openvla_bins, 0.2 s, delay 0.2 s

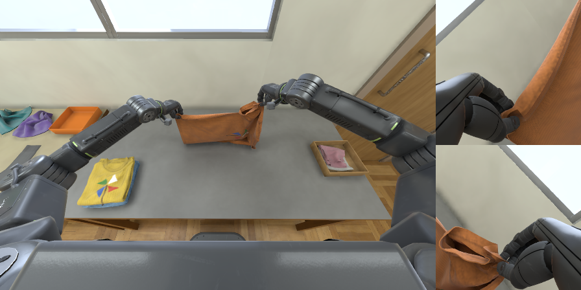R 175 -167 581, -9 34 94, -31 -90 30, 0, tips 14 36 102, 17 49 105, 4 48 105, -11 43 103, -23 46 92. L -176 -129 660, 11 37 92, -42 86 -30, 0, tips 14 -37 102, 18 -48 105, 3 -47 105, -11 -41 102, -23 -43 92. Base. Head 0 54. Camera 1490, 0 -58 -82

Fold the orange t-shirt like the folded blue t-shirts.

128 142 128 129 127 126 0 128 128 128 128 128 128 128 128 128 128 128 128 128 128 128 128 142 129 131 129 128 0 128 128 128 128 128 128 128 128 128 128 128 128 128 128 128 128 128 128 128 128
